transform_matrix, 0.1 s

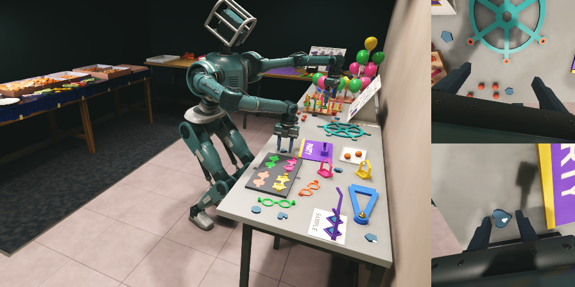R 474 -97 725, 0 0 -100, 97 25 0, 44. L 501 360 883, 0 0 -100, 0 -100 0, 110. Base. Camera 1036 -1296 1349, -58 70 -42, 77 64 1
right matrix: -0.251 0.968 -0.004 0.474 0.968 0.251 0.000 -0.097 0.001 -0.004 -1.000 0.725; gripper: 0.044
left matrix: 1.000 0.000 0.000 0.501 0.000 -1.000 0.000 0.360 0.000 0.000 -1.000 0.883; gripper: 0.110
base: 0.000 0.000 0.000

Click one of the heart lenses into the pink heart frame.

right gripper: 0.004
